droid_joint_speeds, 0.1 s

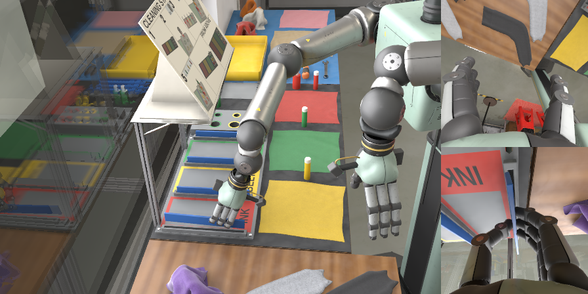R joints 84 -11 -110 52 -69 -15 83, 652 59 70, 37 -11 -92, 30 95 1, 0, tips 0 -10 145, 23 7 146, 0 8 147, -23 9 146. L joints 2 131 8 124 -72 38 -137, 380 412 375, 0 0 -100, 0 -100 0, 126, tips 0 76 145, 23 -74 147, 0 -74 147, -23 -74 147. Torso joints 775. Base. Camera 765 1136 1097, -10 -81 -58, -98 17 -7

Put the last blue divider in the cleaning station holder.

[-0.03, 0.08, 0.03, 0.10, 0.07, -0.09, 0.12, 1.00, 0.000, 0.000, 0.000, 0.000, 0.000, 0.000, 0.000, 0.000, 0.000, 0.000, 0.000, 0.000, 0.00, 0.00, 0.01, 0.00, 0.00, 0.00, 0.01, 0.00, 0.000, 0.000, 0.000, 0.000, 0.000, 0.000, 0.000, 0.000, 0.000, 0.000, 0.000, 0.000, 0.000, 0.000, 0.000, 0.00]
